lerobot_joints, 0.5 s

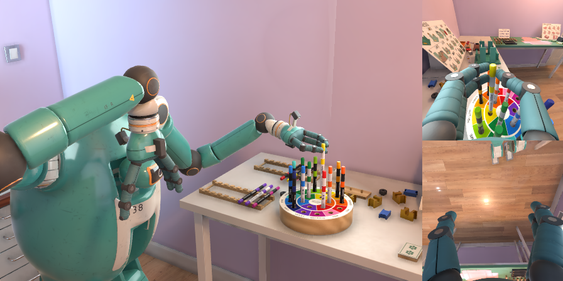R joints 107 77 -60 128 122 -99 0, 303 -189 334, 0 0 -100, 18 98 0, 126, tips 0 -75 146, 12 74 147, -12 74 147. L joints 6 38 41 104 88 -58 47, 479 494 222, 93 -34 -17, -34 -94 0, 7, tips 0 13 145, 12 -12 147, -12 -12 146. Torso joints 478. Base. Camera 829 -924 764, -44 84 -33, 89 45 -5
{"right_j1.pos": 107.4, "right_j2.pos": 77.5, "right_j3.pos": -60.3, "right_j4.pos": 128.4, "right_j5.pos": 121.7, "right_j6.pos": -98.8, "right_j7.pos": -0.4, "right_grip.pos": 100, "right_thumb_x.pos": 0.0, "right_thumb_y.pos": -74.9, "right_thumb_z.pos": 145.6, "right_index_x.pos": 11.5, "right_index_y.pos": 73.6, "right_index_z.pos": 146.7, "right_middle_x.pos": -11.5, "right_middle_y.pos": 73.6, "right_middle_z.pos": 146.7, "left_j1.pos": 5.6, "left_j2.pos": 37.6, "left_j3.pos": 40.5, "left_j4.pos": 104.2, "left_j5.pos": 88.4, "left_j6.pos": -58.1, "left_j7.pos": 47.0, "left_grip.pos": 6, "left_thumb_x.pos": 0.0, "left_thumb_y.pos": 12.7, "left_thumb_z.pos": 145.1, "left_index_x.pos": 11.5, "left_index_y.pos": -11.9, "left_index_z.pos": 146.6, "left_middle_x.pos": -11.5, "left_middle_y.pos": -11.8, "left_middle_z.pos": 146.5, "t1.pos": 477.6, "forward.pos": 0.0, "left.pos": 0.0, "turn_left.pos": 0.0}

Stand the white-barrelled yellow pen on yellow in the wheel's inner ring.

{"right_j1.pos": 107.4, "right_j2.pos": 77.5, "right_j3.pos": -60.3, "right_j4.pos": 128.4, "right_j5.pos": 121.7, "right_j6.pos": -98.8, "right_j7.pos": -0.4, "right_grip.pos": 100, "right_thumb_x.pos": 0.0, "right_thumb_y.pos": -74.9, "right_thumb_z.pos": 145.6, "right_index_x.pos": 11.5, "right_index_y.pos": 73.6, "right_index_z.pos": 146.8, "right_middle_x.pos": -11.5, "right_middle_y.pos": 73.6, "right_middle_z.pos": 146.8, "left_j1.pos": 5.0, "left_j2.pos": 35.9, "left_j3.pos": 39.6, "left_j4.pos": 103.0, "left_j5.pos": 88.3, "left_j6.pos": -57.4, "left_j7.pos": 43.4, "left_grip.pos": 0, "left_thumb_x.pos": 0.0, "left_thumb_y.pos": 6.7, "left_thumb_z.pos": 142.8, "left_index_x.pos": 11.5, "left_index_y.pos": -6.9, "left_index_z.pos": 144.8, "left_middle_x.pos": -11.5, "left_middle_y.pos": -6.2, "left_middle_z.pos": 144.6, "t1.pos": 477.5, "forward.pos": -0.1, "left.pos": 0.0, "turn_left.pos": 0.0}
